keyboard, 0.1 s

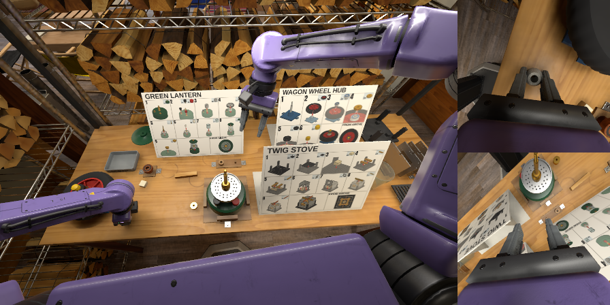R 71 411 357, -11 96 -25, -92 0 39, 47. L -395 687 151, -33 94 -10, -27 0 96, 30. Base. Camera 714, 0 84 55, 100 0 0

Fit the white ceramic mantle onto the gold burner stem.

R> d22 r8 w2 i2 l1 L> d1 r8 w1 x3
